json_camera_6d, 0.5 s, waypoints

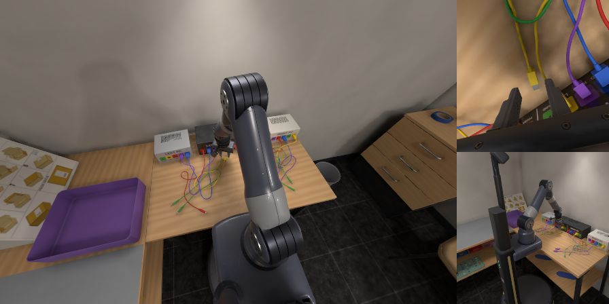R -21 14 883, 4 49 87, -97 -18 14, 38. Base. Head -12 53. Camera 770, 0 -61 -80
{"arm": {"position": [-0.021, 0.014, 0.883], "rotation": [-0.225, 0.853, -0.471, -0.974, -0.179, 0.141], "gripper": 0.038}, "base": [0.000, 0.000, 0.000], "head": [-0.203, 0.919]}

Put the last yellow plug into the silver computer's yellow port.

{"arm": {"position": [-0.022, 0.022, 0.883], "rotation": [-0.195, 0.852, -0.485, -0.981, -0.157, 0.118], "gripper": 0.023}, "base": [0.000, 0.000, 0.000], "head": [-0.203, 0.919]}
